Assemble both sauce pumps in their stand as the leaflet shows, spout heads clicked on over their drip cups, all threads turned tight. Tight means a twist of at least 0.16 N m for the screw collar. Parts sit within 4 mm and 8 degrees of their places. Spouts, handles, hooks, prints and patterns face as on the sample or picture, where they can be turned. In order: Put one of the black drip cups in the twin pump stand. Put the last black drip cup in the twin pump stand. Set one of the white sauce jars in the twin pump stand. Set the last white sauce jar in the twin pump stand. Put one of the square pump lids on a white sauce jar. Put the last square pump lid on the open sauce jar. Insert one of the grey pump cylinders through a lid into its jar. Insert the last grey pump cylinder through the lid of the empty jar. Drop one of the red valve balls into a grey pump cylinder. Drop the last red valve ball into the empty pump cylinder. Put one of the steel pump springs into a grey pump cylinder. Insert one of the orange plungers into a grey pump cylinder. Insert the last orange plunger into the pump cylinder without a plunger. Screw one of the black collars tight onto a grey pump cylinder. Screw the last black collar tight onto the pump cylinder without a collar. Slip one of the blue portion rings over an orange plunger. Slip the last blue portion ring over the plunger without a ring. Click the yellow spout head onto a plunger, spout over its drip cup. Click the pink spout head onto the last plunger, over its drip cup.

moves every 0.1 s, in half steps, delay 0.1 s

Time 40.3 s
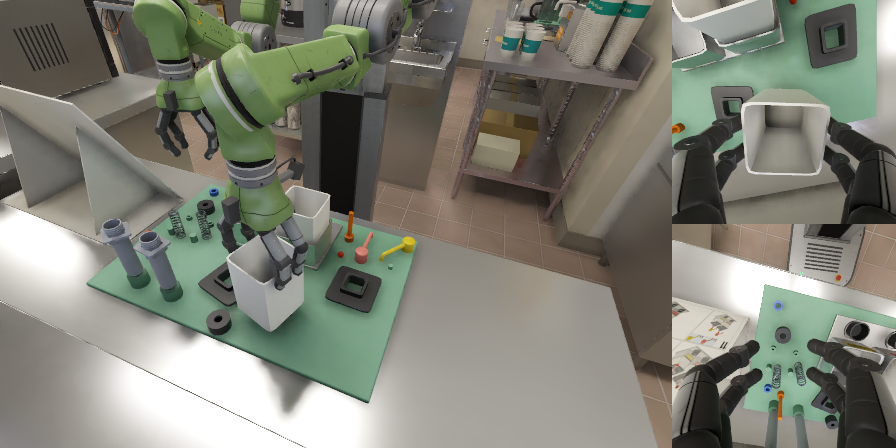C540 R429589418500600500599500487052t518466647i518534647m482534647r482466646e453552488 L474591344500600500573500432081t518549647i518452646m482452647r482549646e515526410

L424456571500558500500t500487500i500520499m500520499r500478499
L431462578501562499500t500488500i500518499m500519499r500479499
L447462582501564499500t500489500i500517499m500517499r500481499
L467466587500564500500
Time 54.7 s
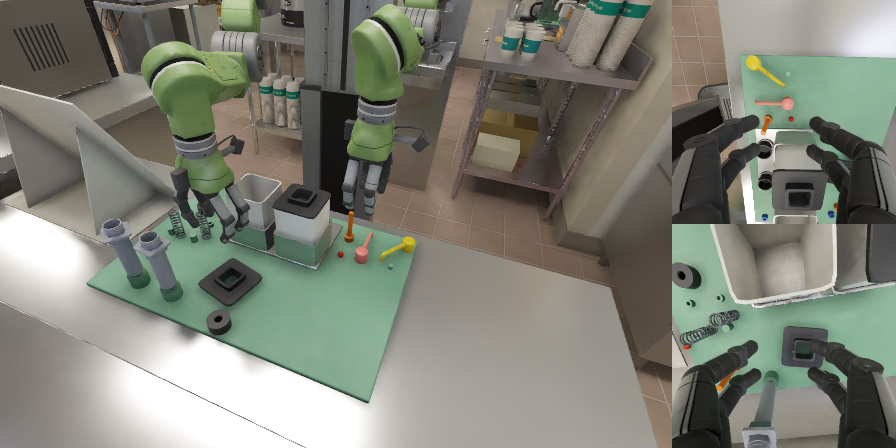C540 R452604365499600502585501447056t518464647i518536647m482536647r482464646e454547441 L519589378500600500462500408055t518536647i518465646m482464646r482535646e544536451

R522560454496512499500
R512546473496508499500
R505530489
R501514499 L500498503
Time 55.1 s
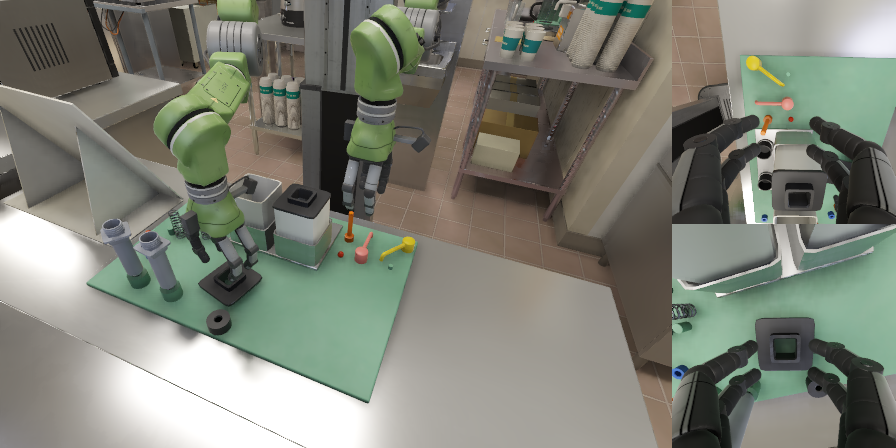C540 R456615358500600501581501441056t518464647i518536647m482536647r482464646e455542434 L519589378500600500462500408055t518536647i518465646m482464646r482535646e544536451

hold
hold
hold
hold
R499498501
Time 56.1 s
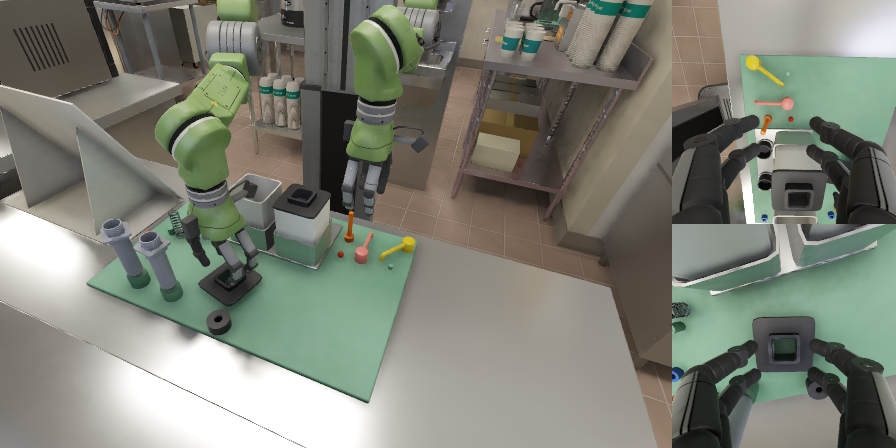C540 R455615358500600500581500442056t518464647i518536647m482536647r482464646e455542435 L519589378500600500462500408055t518536647i518465646m482464646r482535646e544536451

R500530503
R500532503
R500522503
R500516503
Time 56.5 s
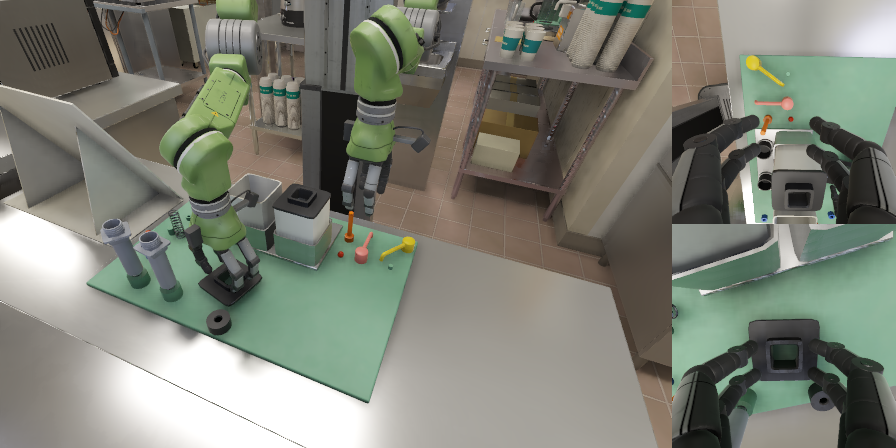C540 R455621358500600500581500442056t518464647i518536647m482536647r482464646e455541433 L519589378500600500462500408055t518536647i518465646m482464646r482535646e544536451

R500512503
hold
hold
R499500504
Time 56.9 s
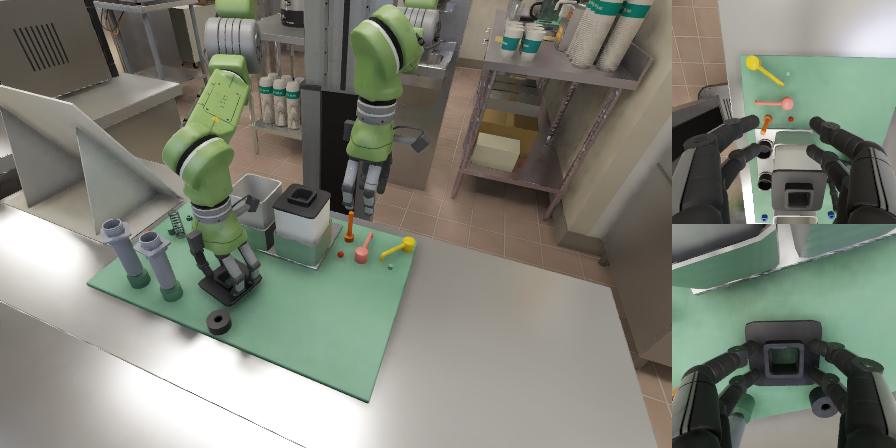C540 R455623358500600500581500442056t518464647i518536647m482536647r482464646e455541433 L519589378500600500462500408055t518536647i518465646m482464646r482535646e544536451

hold
Rt500503500i500497500m500497500r500503500
Rt500505500i500495500m500495500r500505500
Rt500505500i500495500
Rt500505500i500495500m500495500r500505500
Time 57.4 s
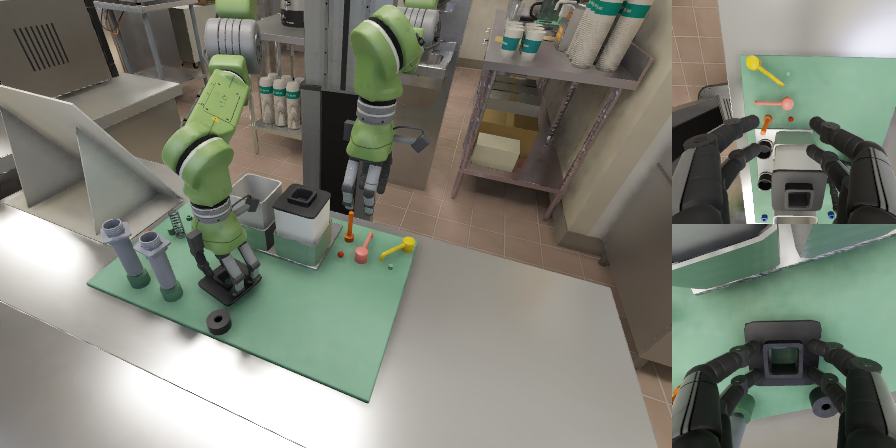C540 R455623358500600500581500442049t518468647i518533647m482533647r482468646e455541433 L519589378500600500462500408055t518536647i518465646m482464646r482535646e544536451

Rt500506500i500495500m500495500r500505500
Rt500501500i500495500m500495500r500500501
Rt500503499i500496499m500496499r500504499
Rt500508497i500488497m500489497r500511497
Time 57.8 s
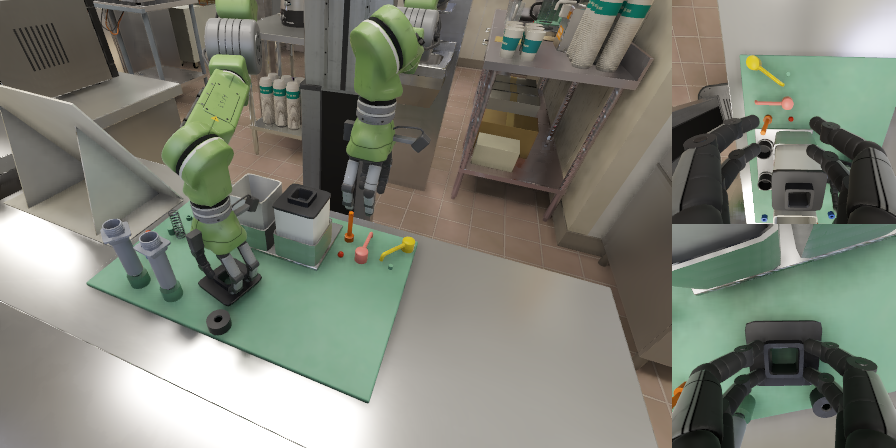C540 R455623358500600500581500442042t518471647i518529647m482529646r482470646e455541433 L519589378500600500462500408055t518536647i518465646m482464646r482535646e544536451

Rt500514496i500482495m500483495r500520495
Rt500514496i500481495m500482495r500520495
hold
R500498503r500518495
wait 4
R500480503
R502460504
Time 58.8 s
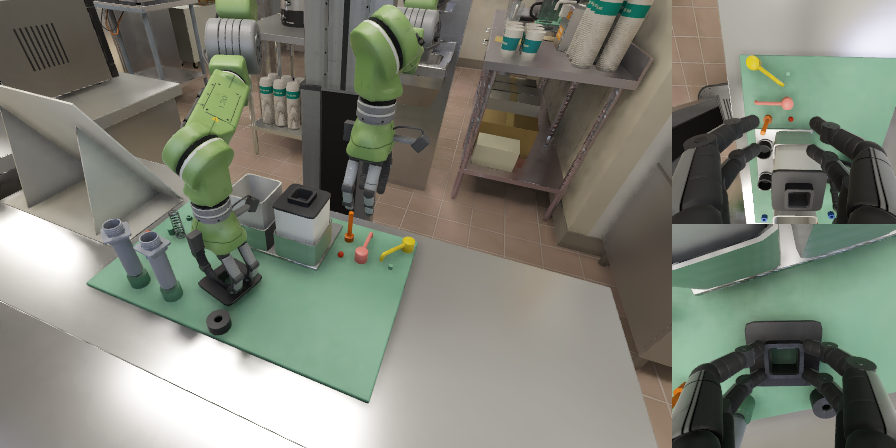C540 R455622358500600500581500442040t518472646i518528646m482528646r482472646e455542434 L519589378500600500462500408055t518536647i518465646m482464646r482535646e544536451

R503434508
R503416517501498501500 L500498503
R505404524501496501500
R508402530500494500500
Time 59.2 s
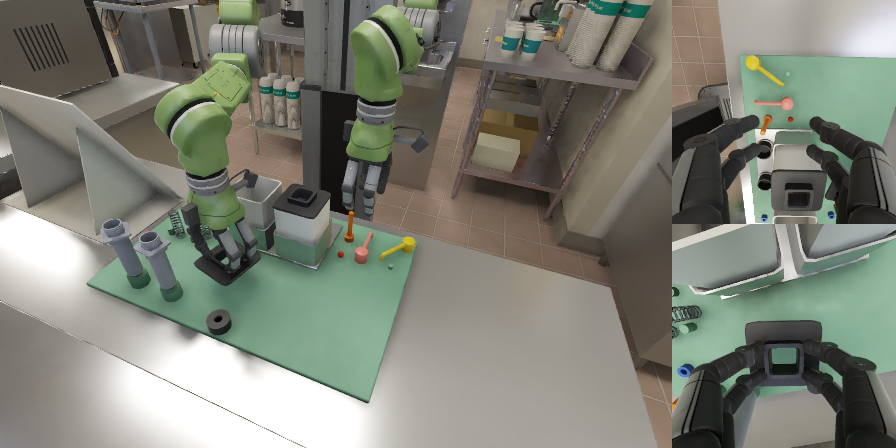C540 R456605361500600500582500443040t518472646i518528646m482528646r482472646e455545438 L519589378500600500462500408055t518536647i518465646m482464646r482535646e544536451

R509402537501492499500
R509404542503492500500
R513418556503490500500
R517436572501486499500
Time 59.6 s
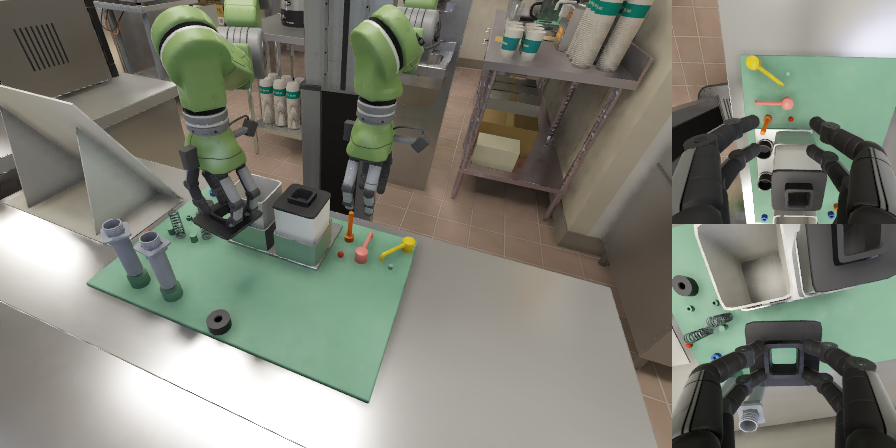C540 R458586370500600500585500448040t518472646i518528646m482528646r482472646e456546444 L519589378500600500462500408055t518536647i518465646m482464646r482535646e544536451

R520462589501482499500e506494569
R523486597501482501500e506488583
R520510589503484503500e503496581
R514528572503486500500e500508566
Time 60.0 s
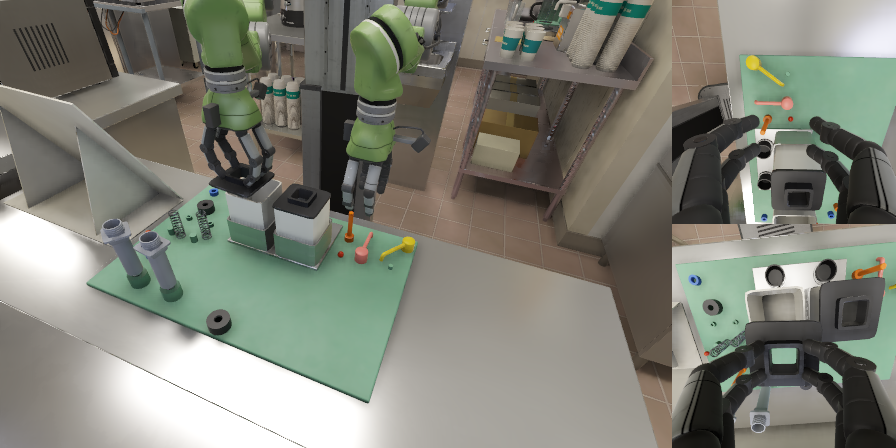C540 R463582388500600499591500459040t518472646i518528646m482528646r482472646e457546461 L519589378500600500462500408055t518536647i518465646m482464646r482535646e544535451

R509536542e499512541
R503532517e500510517
R502518504503498500500e502506504
Re500500503
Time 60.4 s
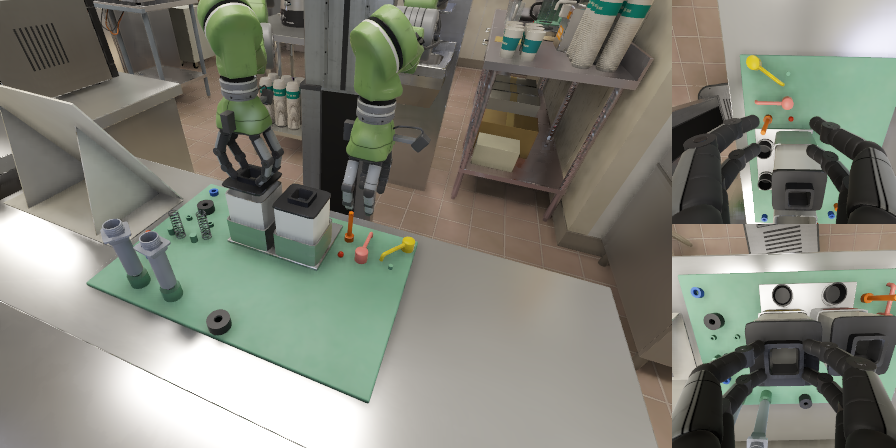C540 R464588394500600500593500462040t518472646i518528646m482528646r482472646e457548467 L519589378500600500462500408055t518536647i518465646m482464646r482535646e544536451

R500498503500500500500
hold
hold
R500504503
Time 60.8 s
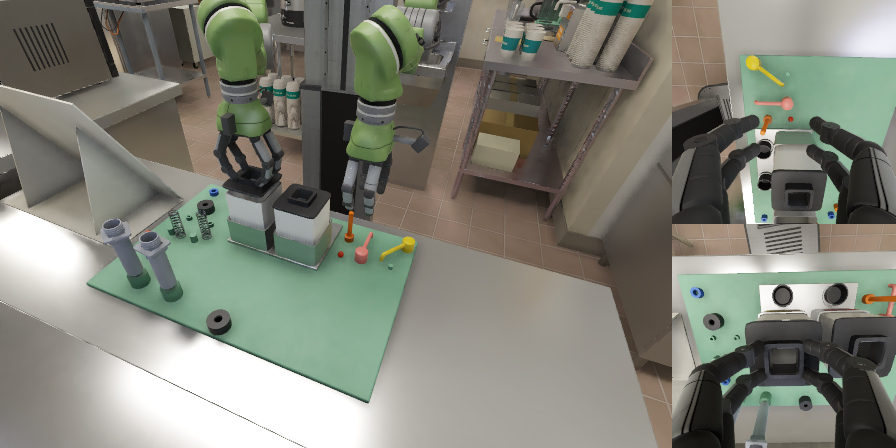C540 R464589394500600501593500462040t518472646i518528646m482528646r482472646e457548467 L519589378500600500462500408055t518536647i518465646m482464646r482535646e544536451

R500510503
R500512503497500500500
R499510501
R500510503
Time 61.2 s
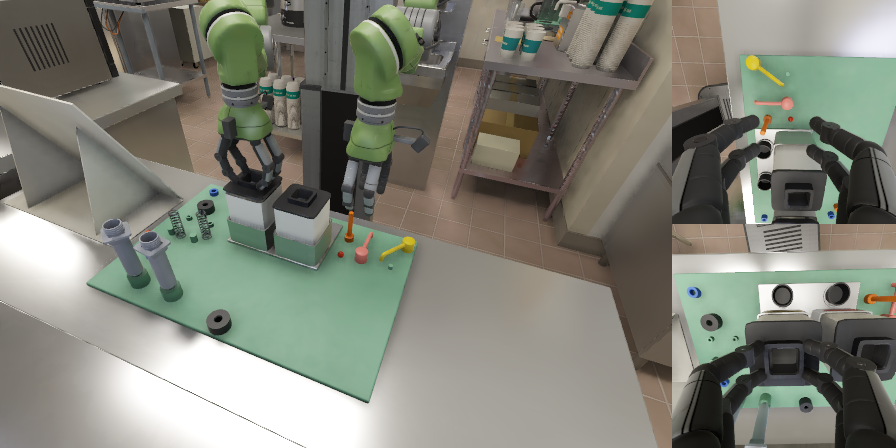C540 R464591394500600500593500462040t518472646i518528646m482528646r482472646e457550468 L519589378500600500462500408055t518536647i518465646m482464646r482535646e544536451

R501506501500500500500
R500504503
hold
hold
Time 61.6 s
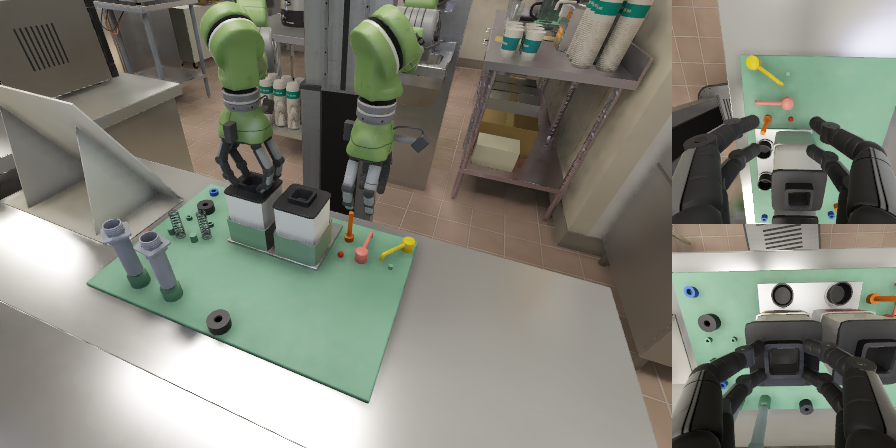C540 R464592394500600500593500462040t518472646i518528646m482528646r482472646e457551468 L519589378500600500462500408055t518536647i518465646m482464646r482535646e544536451

hold
Rt500506499i500490498m500491498r500509498
Rt500499500i500499500m500499500r500501500
Ri500501500m500501500r500499500
Rt500499500i500502500m500502500r500499500
Rt500498500i500502500m500502500r500498500
Rt500497500i500503500m500502500r500498500
Rt500493500i500508500m500507500r500492500
R501498501i500509500r500491500
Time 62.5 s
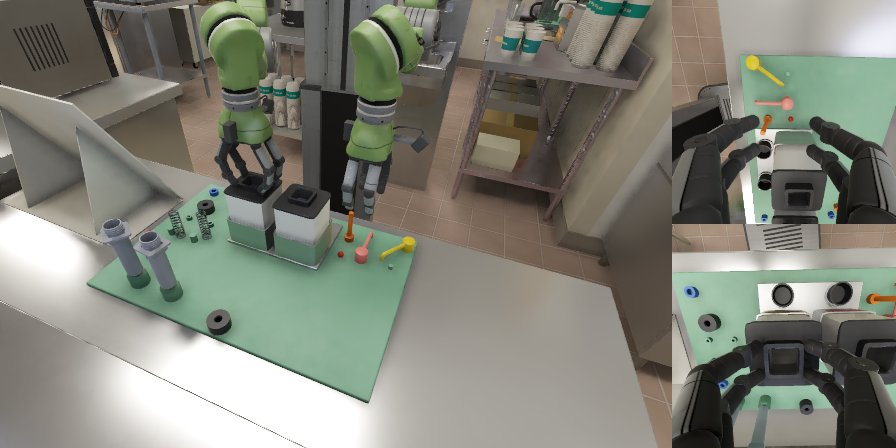C540 R464592394500600500593500462047t518468646i518531646m482531646r482469646e457551468 L519589378500600500462500408055t518536647i518465646m482464646r482535646e544536451

Ri500508500r500491500
Ri500503500r500496500
R499498501i500499500r500500501
Rr500502500
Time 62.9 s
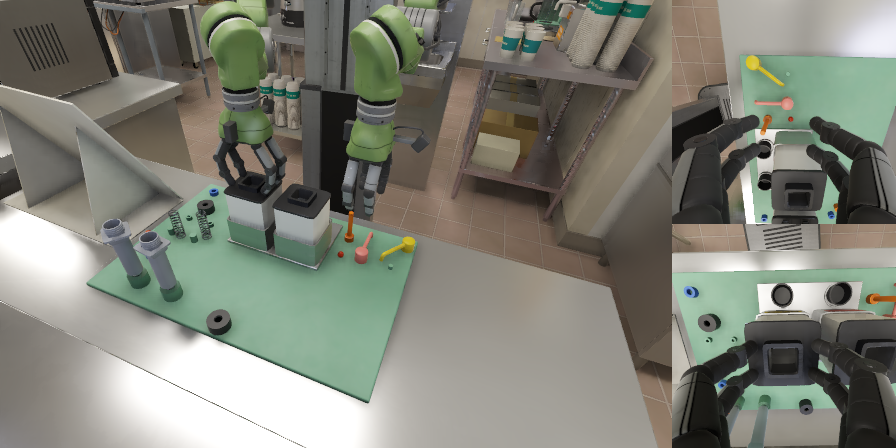C540 R464592394500600500593500462059t518463646i518539646m482537646r482461647e457551468 L519589378500600500462500408055t518536647i518465646m482464646r482535646e544536451

R499496501t500503500i500497500m500497500r500503500 L500496503
R497482500t500505500i500493500m500495500r500508500 L503484506
R493466493499498501500i500495500r500505500 L510472510
R477458469494490503500t500505500i500495500m500495500r500505500 L530478523
R459462444492484503500t500505500i500495500m500495500r500505500 L550492537e519508541
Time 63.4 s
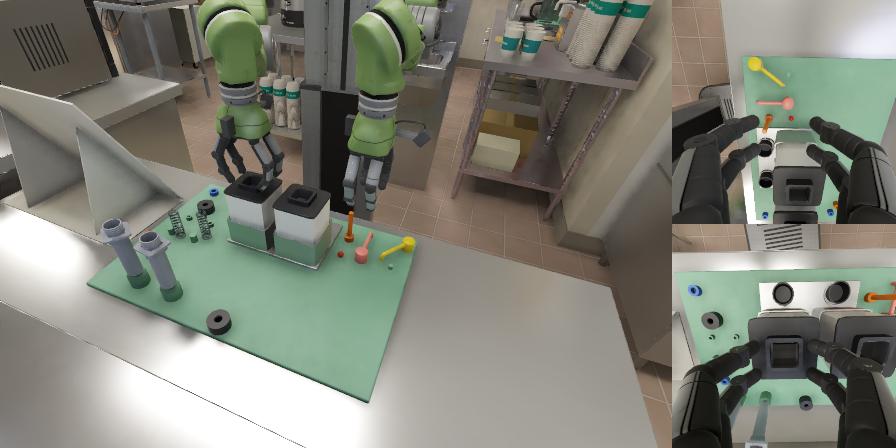C540 R463588392500600499593500464050t518468647i518533647m482533646r482467647e456548465 L521586379500600500462500408055t518536647i518465646m482464646r482535646e546534453

R446474426489480503500t500501500i500498500m500499500r500502500e495488468 L560510544e519518549
R439484416486478503500t500505499i500492499m500493499r500508499 L556520540
R436488414486478503500t500501500i500498500m500498500r500502500 L542518532
R434488412485478505500t500504499i500495499m500495499r500506499 L526512522
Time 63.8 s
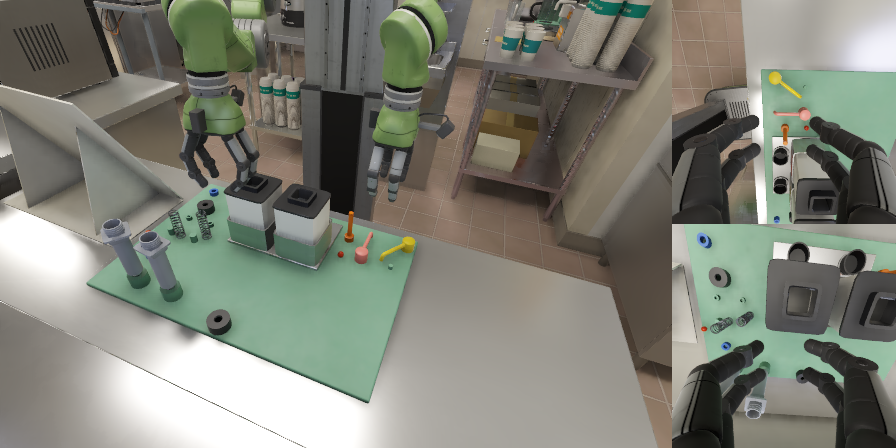C540 R451583376498600491598500478040t518472646i518528646m482528646r482472646e453544453 L533588388500600500462500408055t518536647i518465646m482464646r482535646e549537463

R434490412483478503500t500499501i500501501m500501501r500499501 L512506511
R437492415483478503500r500499500 L503502506
R442496422484480502500
R449502432486482500500i500501500r500499500
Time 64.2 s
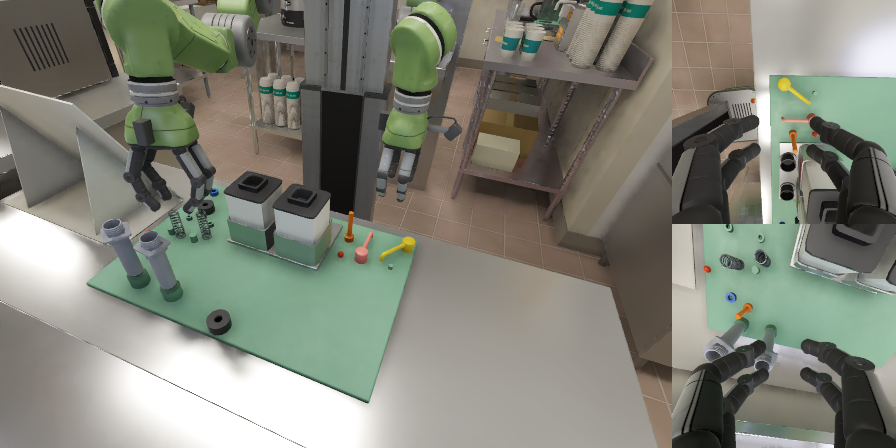C540 R439581359499598482600500492039t518472647i518527647m482527647r482473647e449541444 L535589389500600500462500408055t518536647i518465646m482464646r482535646e549537465

R464510454489486500500
R478514474492492500500
R493510490
hold
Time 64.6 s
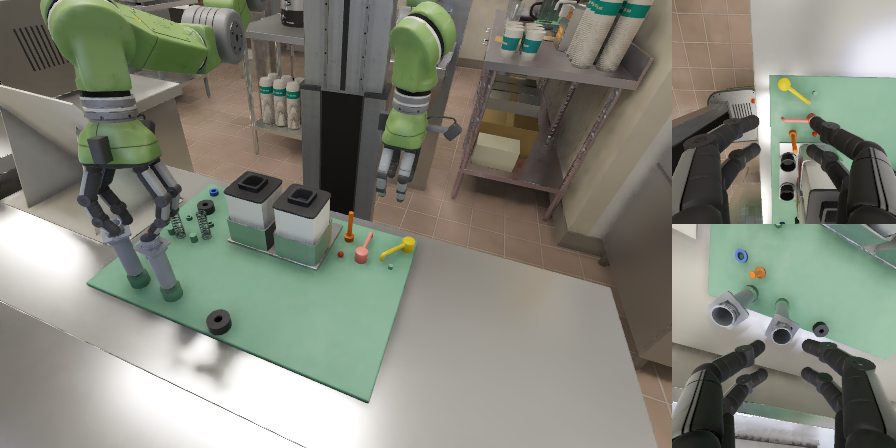C540 R430583347501597475600500503040t518472647i518528647m482528647r482472647e444537438 L535589389500600500462500408055t518536647i518465646m482464646r482535646e549537465

hold
hold
hold
R499518501500504500500
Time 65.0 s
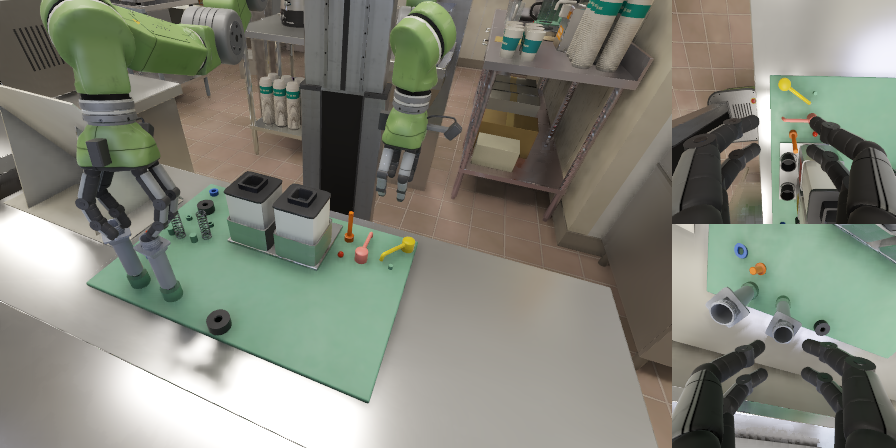C540 R430583347501597474600500503041t518472647i518528647m482528647r482472647e444538438 L535589389500600500462500408055t518536647i518465646m482464646r482535646e549537465

R499534501499506501500
R499534501
R500522503500502500500
R500510503
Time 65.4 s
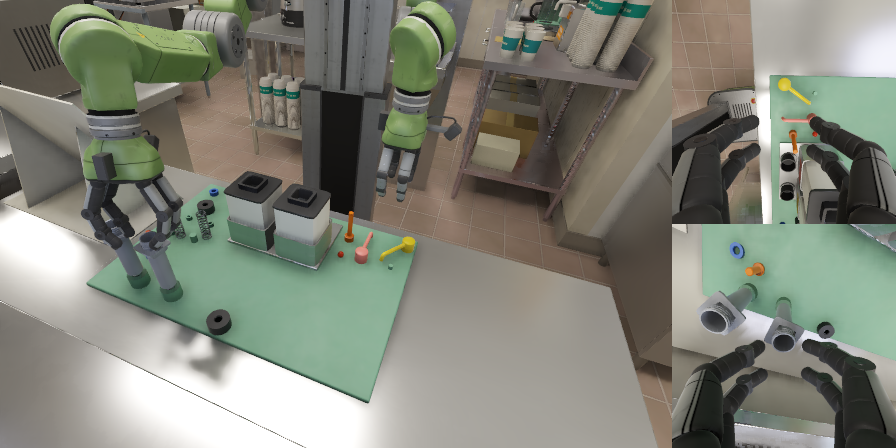C540 R430589347499597474600501500041t518472647i518528647m482528647r482472647e444540439 L535589389500600500462500408055t518536647i518465646m482464646r482535646e549537465

hold
hold
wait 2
R501502501t500506500i500494500m500494500r500505500
R501506501i500489500r500510500
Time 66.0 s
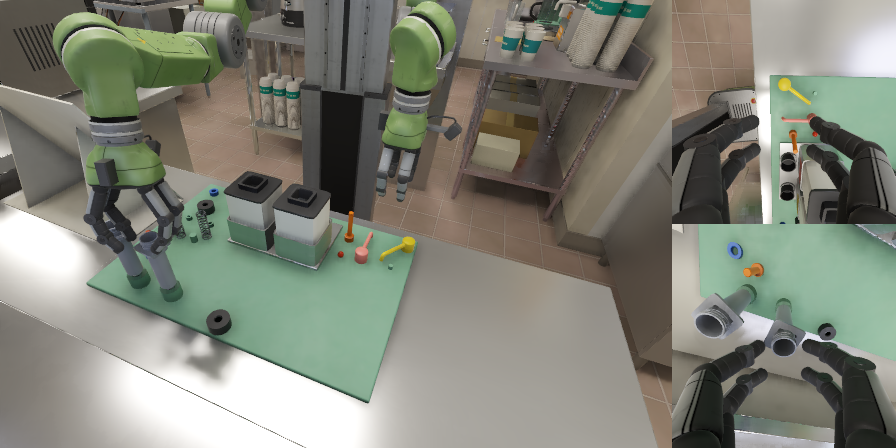C540 R430590347500597474600500499040t518472647i518528647m482528647r482472647e444540439 L535589389500600500462500408055t518536647i518465646m482464646r482535646e549537465

R500504503t500506500i500495500r500505500
Rt500506500i500494500m500494500r500505500
Rt500503499i500496499m500496499r500503499
Rt500510496i500484495m500486495r500514495
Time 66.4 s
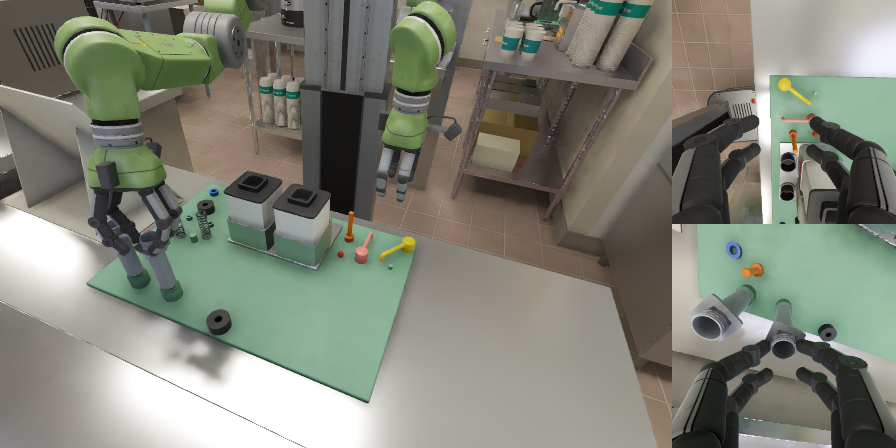C540 R430591347500597474600500499025t518479647i518521647m482520647r482480646e444540439 L535589389500600500462500408055t518536647i518465646m482464646r482535646e549537465

Rt500516493i500476490m500478491r500522491
Rt500518493i500475489m500479491r500521491
R501496501t500518493i500474489m500486494r500514494
R501480501t500516494i500477490m500492497r500508497
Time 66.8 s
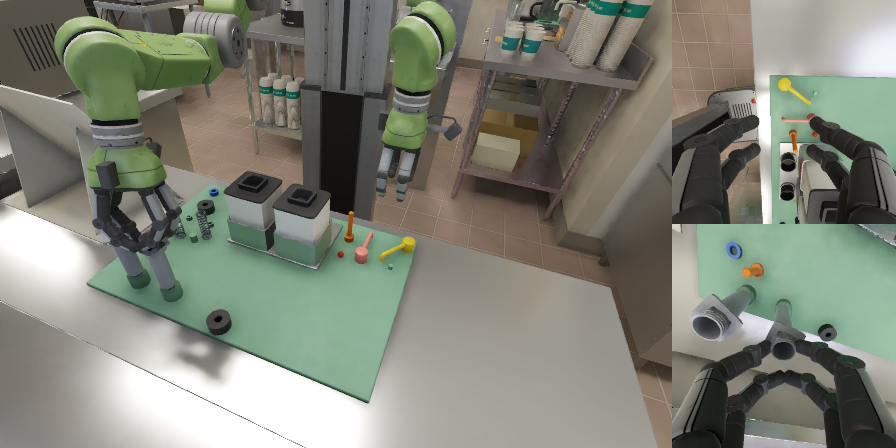C540 R430591347500597474600500499022t518481646i518519646m482506641r482495641e444540439 L535589389500600500462500408055t518536647i518465646m482464646r482535646e549537465

R503460503t500514495i500480492m500495498r500505498
R514436511t500512496i500482493m500497499r500503499
R530422521500498500500t500511497i500484495m500499500r500501500
R554424533500496500500t500510497i500485495m500500501r500500501
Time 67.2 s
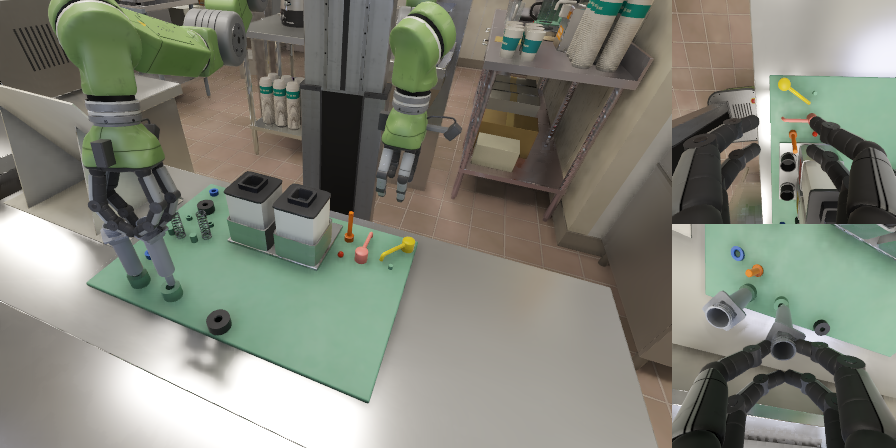C540 R433579349500597474600500500022t518480647i518519646m482507642r482494642e446538439 L535589389500600500462500408055t518536647i518465646m482464646r482535646e549537465

R575438544500496500500t500510497i500486496m500501501r500499501
R586446549500496500500t500508497i500489496m500503501r500497501
R589450549501494499500t500506498i500491497m500505501r500495501
R589450549503494500500t500505499i500493498m500506502r500494502
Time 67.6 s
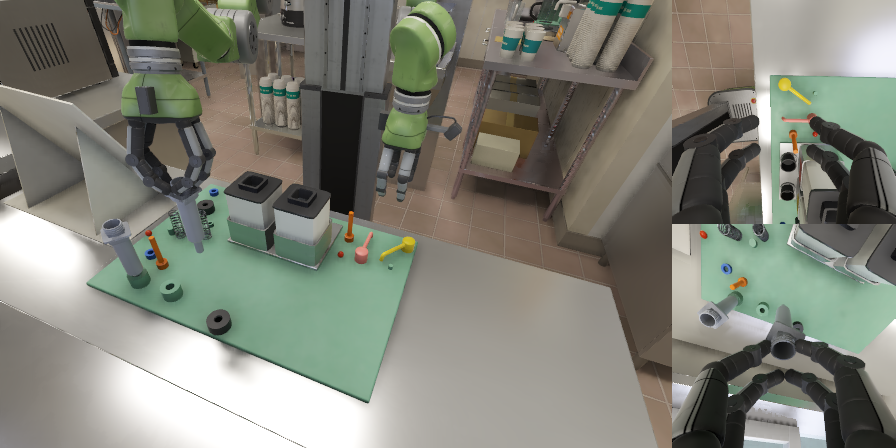C540 R450567358501596473600500503023t518480647i518519647m482510644r482491643e453539445 L535589390500600500462500408055t518536647i518465646m482464646r482535646e549537465

R587450550503494500500t500504499i500494498m500506502r500494502
R587450550501494499500t500505498i500493498m500502501r500498501
R587450550501494499500i500492498
R589450549500494500500t500506498i500491497m500498499r500502499
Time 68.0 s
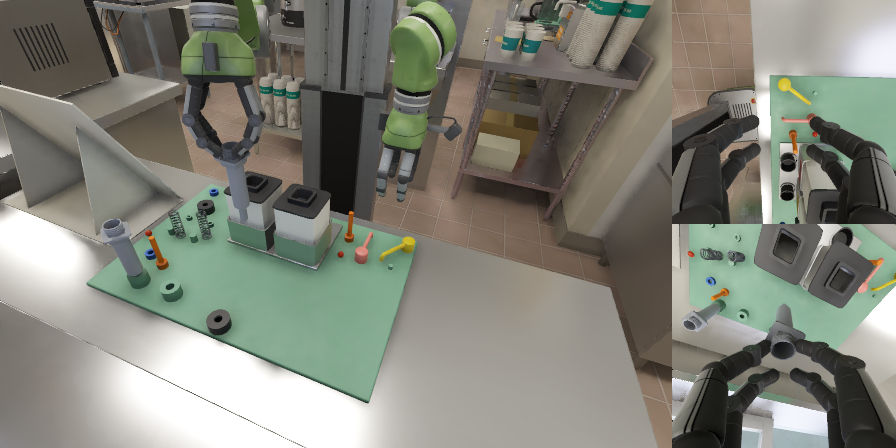C540 R468557368502596473600500507023t518480647i518520647m482514645r482487645e459537450 L535589389500600500462500408055t518536647i518465646m482464646r482535646e549537464

R589456549500494500500t500508497i500488496m500496498r500504498e530466526
R583472549t500509497i500486495m500494498r500506498e526466531
R573488545501496499500t500510497i500486495e522480529
R550508531t500510497i500485495m500496499r500504499
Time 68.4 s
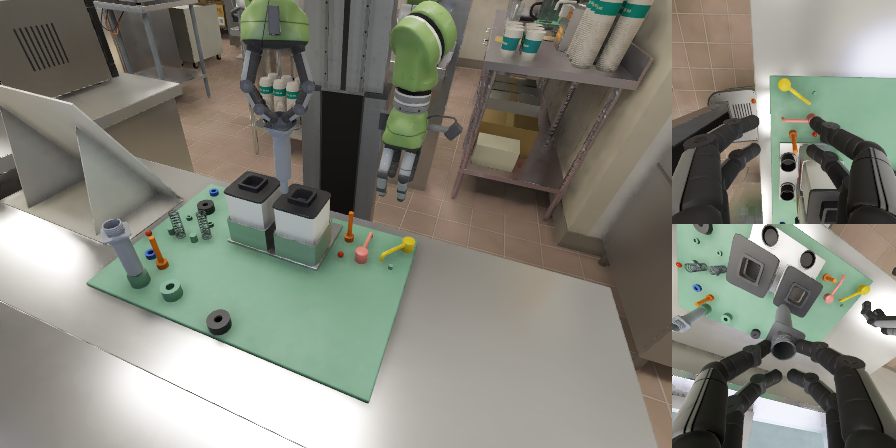C540 R486551378502596473599501511023t518480647i518519647m482509643r482492643e465531457 L535589389500600500462500408055t518536647i518465646m482464646r482535646e549536465

R526516516501498499500t500509497i500486495m500499499
R510514507t500508497i500488496m500502500r500498500
Rt500506498i500491497m500504501r500495501
Rt500505499i500492498m500505502r500494502
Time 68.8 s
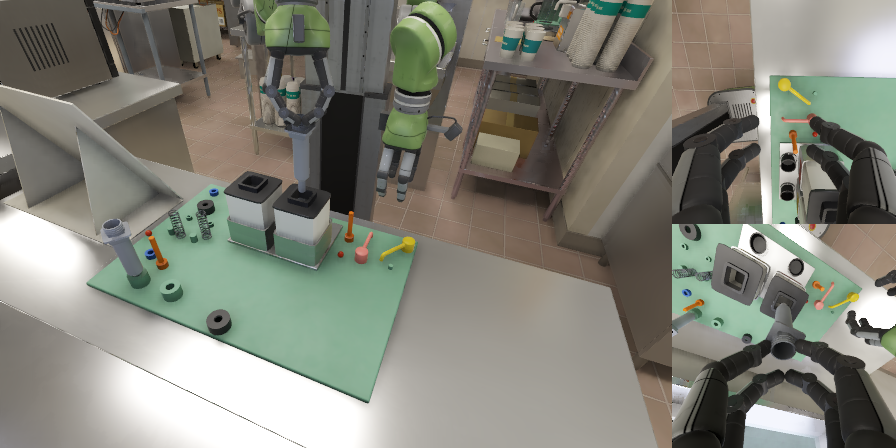C540 R490554379503597474599500511023t518480647i518519647m482509643r482491643e466533458 L535589389500600500462500408055t518536647i518465646m482464646r482535646e549536464

R499498504r500496502
Rt500508497i500489496m500499500r500501500
Rt500508497
R500502503499498501500t500506498i500491497m500499500r500501500
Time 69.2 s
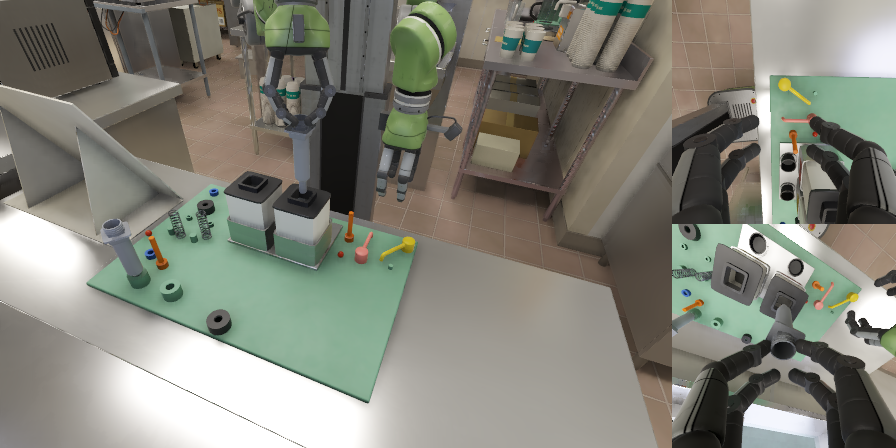C540 R490553380503597474599500511023t518480647i518519647m482511644r482489644e466533458 L535589389500600500462500408055t518536647i518465646m482464646r482535646e549536465

R499504504499496501500m500501500
R499512504497496500500
R499520504i500492497m500502500r500499500
R499534504i500492498m500502501r500498501
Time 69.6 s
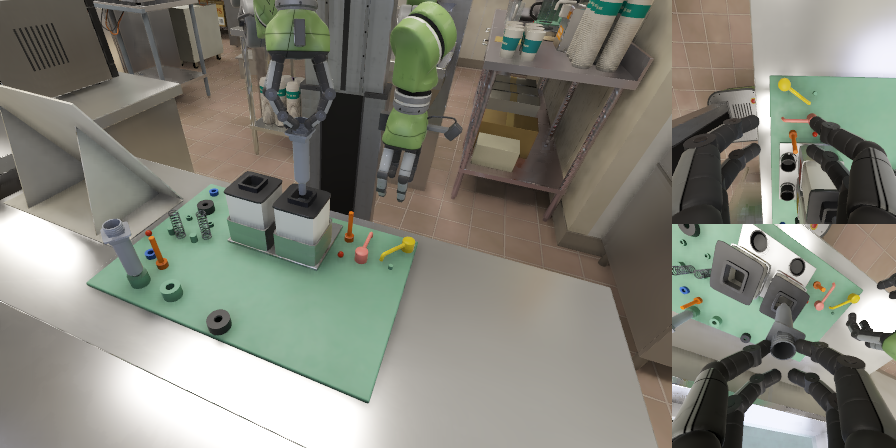C540 R490556380503596473599501514023t518480647i518519647m482512644r482489644e466535460 L535589389500600500462500408055t518536647i518465646m482464646r482535646e549536465

R500548503t500505498r500499500
R499566501t500507498i500490497m500499500r500501500
R499584501
R499586501
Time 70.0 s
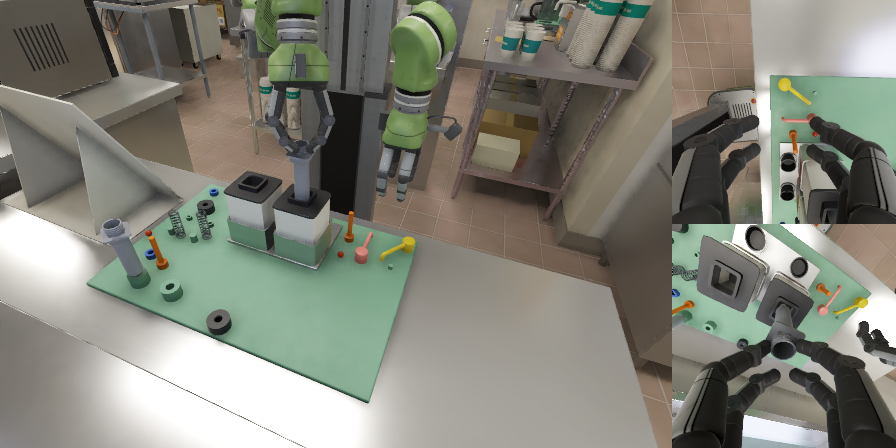C540 R490570380503596473599501514023t518480647i518519647m482513645r482489644e465543463 L535589389500600500462500408055t518536647i518465646m482464646r482535646e549536465

R499568504t500506498
R499544504t500505498i500491497m500501500r500499500
R499528504i500493498m500502501r500497501
R500516503t500504499m500503501
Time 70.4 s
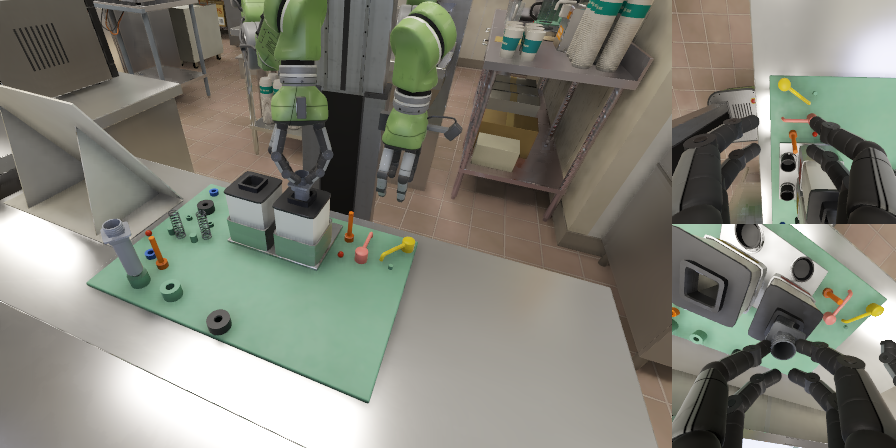C540 R490581380503596473599501514023t518480647i518519647m482513645r482488644e464548465 L535589389500600500462500408055t518536647i518465646m482464646r482535646e549536465

Rt500505498i500492497m500501500r500499500
Rt500507498i500489497m500497499r500503499
R499498501
Rt500509497i500487495m500495498r500505498
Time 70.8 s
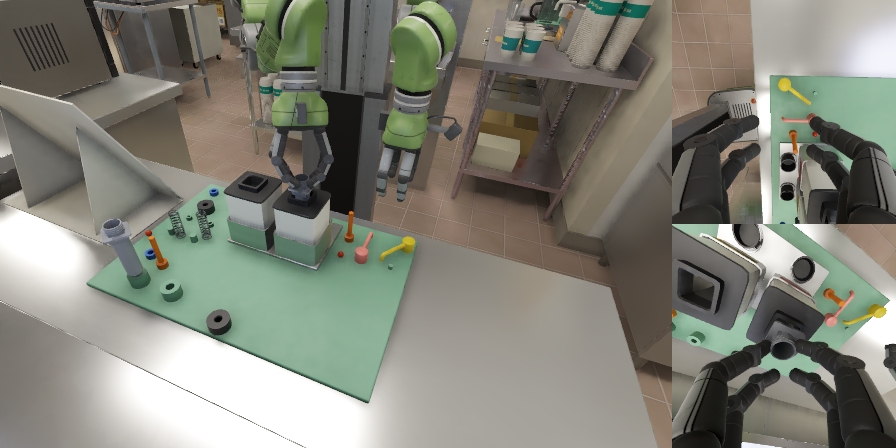C540 R490582380503596473599501514023t518480647i518519647m482512644r482489644e464548466 L535589389500600500462500408055t518536647i518465646m482464646r482535646e549536465

R499500501i500488496
R500502503500502500500t500507498i500489497m500499500r500501500
R500504503i500491497m500502501r500498501
R500506503t500506498i500492497m500503501r500496501
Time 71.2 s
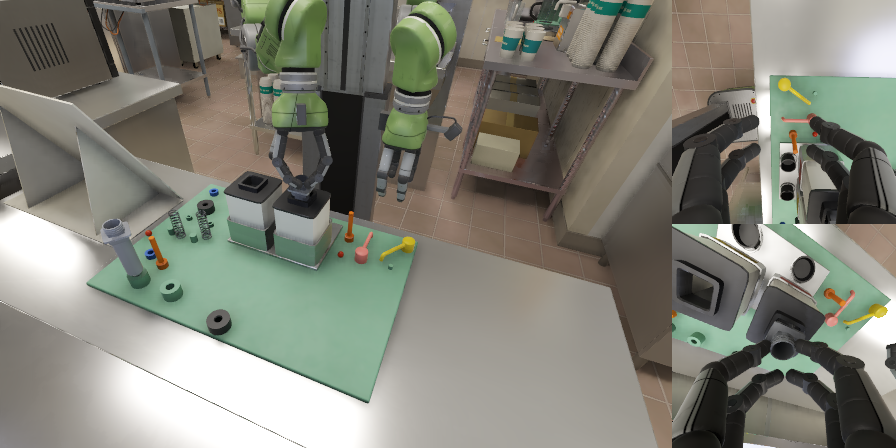C540 R490583380503596473599501513023t518480647i518519647m482510644r482491644e464548466 L535589389500600500462500408055t518536647i518465646m482464646r482535646e549536465

R499510501t500505498i500493497m500504501r500496501
R499514501t500504499i500494498m500504501r500496501
R499514501t500505499i500492498m500502501r500499501
R500510503t500509497i500488496m500496499r500504499
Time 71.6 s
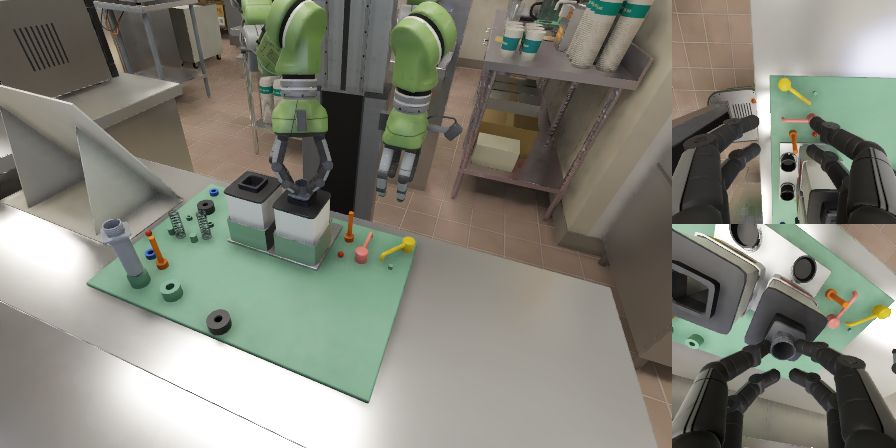C540 R490586380503596473599501513023t518480647i518519647m482514645r482487645e464549466 L535589389500600500462500408055t518536647i518465646m482464646r482535646e549536465

Rt500511496i500485495m500492497r500508497
Rt500510497i500486496m500494498r500506498
R500500503t500508498i500488496m500498500r500501500
Rt500507498i500490497m500503501r500497501
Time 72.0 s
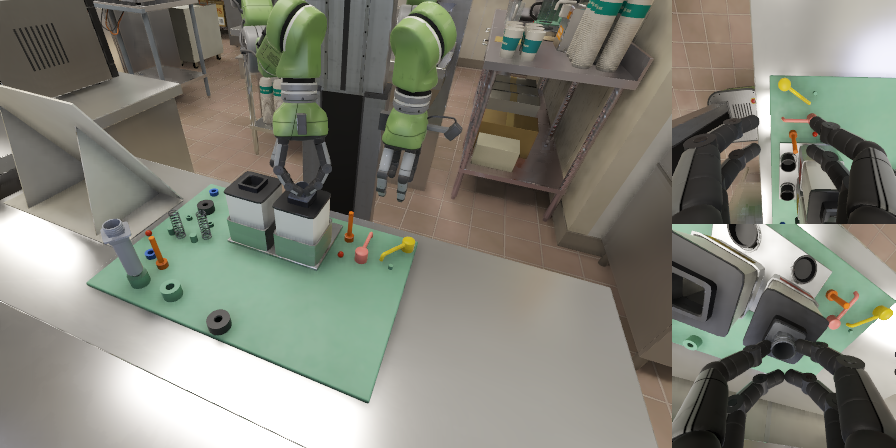C540 R490587380503596473599501513022t518480647i518519647m482508643r482493643e463549466 L535589389500600500462500408055t518536647i518465646m482464646r482535646e549536465

Rt500506499i500492498m500505502r500495502
Rt500505499i500493498m500506502r500495502
Rt500503499i500495499m500503501r500497501
Rt500501499i500498499m500499499r500501499
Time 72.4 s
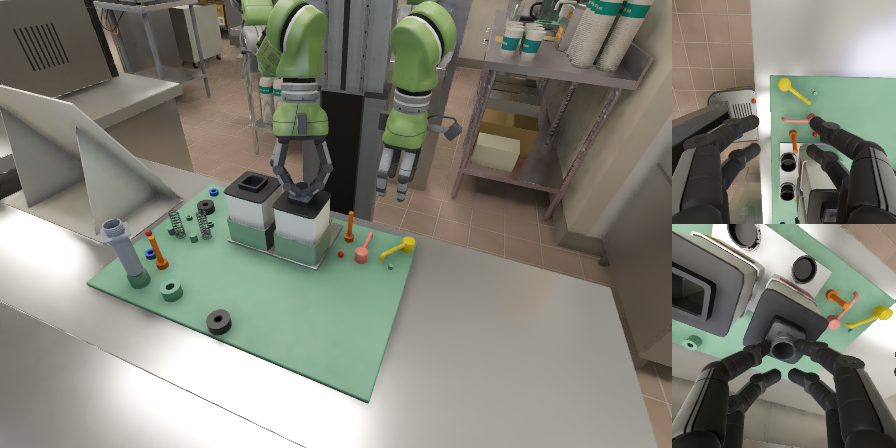C540 R490587380503596473599501513023t518480647i518519647m482513645r482488645e463549466 L535589389500600500462500408055t518536647i518465646m482464646r482535646e549536465

R499500501500502500500t500500499i500501500m500497499r500503499
Rt500499500m500498499r500501499
R499498501500500500500t500498500i500502500m500501500r500499500
Rt500497500i500502500m500502500r500498500
Rt500495500i500506500m500508501r500492501
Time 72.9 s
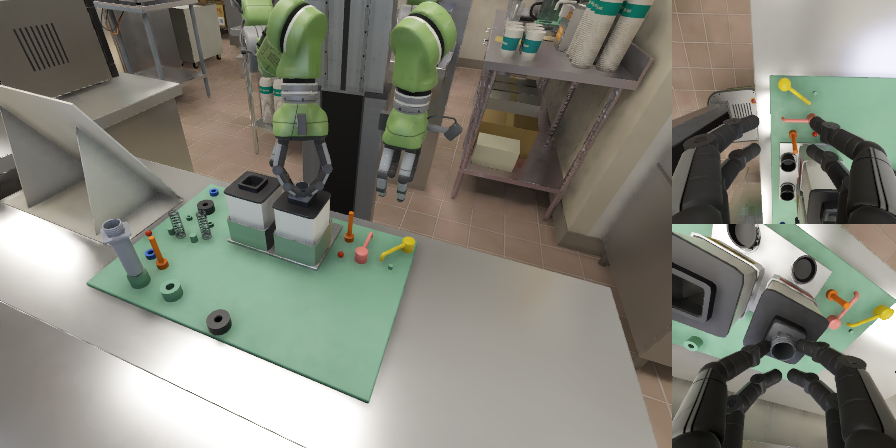C540 R490587380503596473599501512027t518478647i518521647m482512644r482489644e464549466 L535589389500600500462500408055t518536647i518465646m482464646r482535646e549536465

R500498503t500494500i500507500m500513502r500487502
Rt500496500m500512502r500487502
Ri500502499m500509501r500490501
Rm500505501r500494501
